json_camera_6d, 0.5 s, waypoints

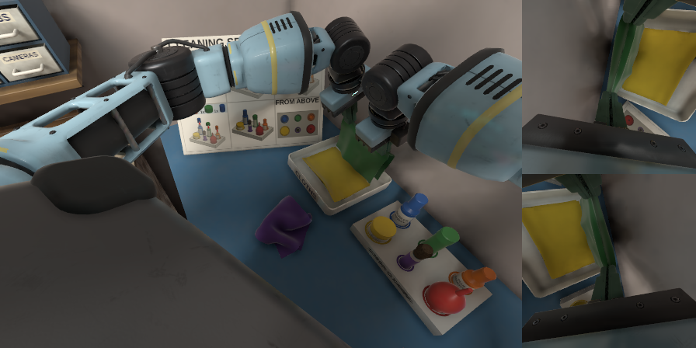R 277 -58 514, 37 40 84, 81 -58 -8, 2. L 227 -144 580, 38 40 83, -81 58 9, 2. Base. Head 36 52. Camera 483, 0 -62 -79
{"right": {"position": [0.277, -0.058, 0.514], "rotation": [-0.452, -0.711, 0.538, 0.814, -0.576, -0.079], "gripper": 0.002}, "left": {"position": [0.227, -0.144, 0.580], "rotation": [0.447, 0.708, -0.547, -0.811, 0.579, 0.087], "gripper": 0.002}, "base": [0.000, 0.000, 0.000], "head": [0.629, 0.908]}

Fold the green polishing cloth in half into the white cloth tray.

{"right": {"position": [0.258, -0.035, 0.524], "rotation": [-0.449, -0.708, 0.546, 0.812, -0.578, -0.082], "gripper": 0.000}, "left": {"position": [0.206, -0.122, 0.591], "rotation": [0.449, 0.708, -0.545, -0.810, 0.580, 0.087], "gripper": 0.000}, "base": [0.000, 0.000, 0.000], "head": [0.627, 0.908]}
